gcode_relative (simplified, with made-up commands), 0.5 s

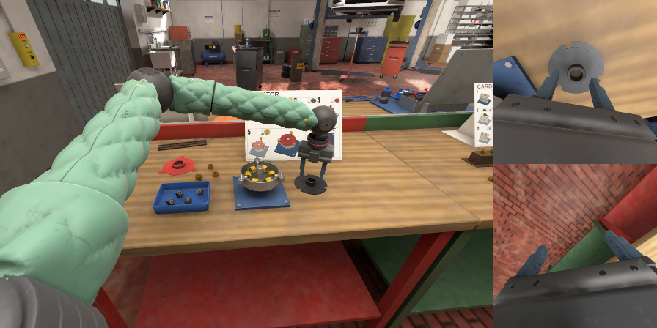R 660 -560 224, 0 0 -100, 0 100 0, 110. L 817 174 44, 0 0 -100, 12 -99 0, 58. Head 31 32. Camera 139 43 503, 72 43 -54, 51 -86 -1

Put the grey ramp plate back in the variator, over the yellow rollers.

T1 G91 G1 X0.9 Y0.4 Z-0.3
T2 G91 G1 X0.5 Y-2.2 Z-19.6 A0.0 B0.0 C0.1 S58.3
